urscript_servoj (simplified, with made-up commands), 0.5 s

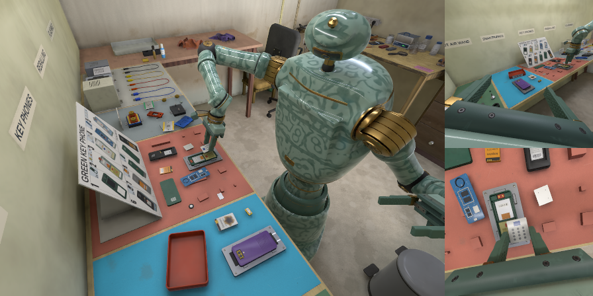R joints 115 50 -115 131 -133 86 61, 436 -200 50, 26 -2 -97, -4 -100 1, 42. L joints -31 10 88 136 -74 97 -105, 218 402 209, 86 -51 -7, -49 -77 -40, 110. Torso joints 263. Base. Camera 719 467 675, -35 -66 -66, -89 46 0
right: servoj([2.0085, 0.8711, -2.0014, 2.2931, -2.3201, 1.5076, 1.0723])
right: rq_move(159)
left: servoj([-0.5438, 0.1704, 1.5372, 2.3764, -1.2996, 1.6917, -1.8274])
left: rq_move(0)
set_torso([0.263])
set_base([0.000, 0.000, 0.0000])

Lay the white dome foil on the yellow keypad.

right: servoj([1.9542, 0.7920, -1.9798, 2.2538, -2.3286, 1.4936, 1.1159])
right: rq_move(164)
left: servoj([-0.5439, 0.1706, 1.5368, 2.3749, -1.2993, 1.6925, -1.8285])
set_base([0.000, 0.000, -0.0001])
